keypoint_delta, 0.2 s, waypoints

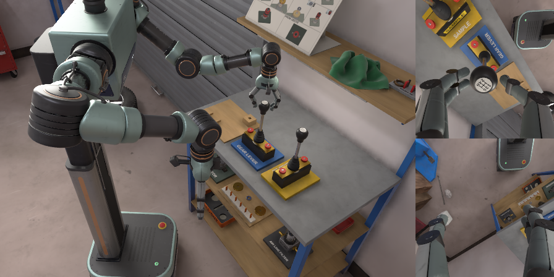R -3 772 621, 0 100 0, 3 0 100, 126, tips 0 -75 146, 12 74 147, -12 74 147. L 249 878 1166, 1 100 0, -99 1 13, 52, tips 0 35 145, 12 -34 147, -12 -34 147. Base. Camera 1152, 1 68 74, 100 -2 0

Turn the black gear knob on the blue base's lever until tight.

R500500500500500500500500500i500500500m500500500 L500500499500500464500500536t500501500i500499500m500499500 B500500500
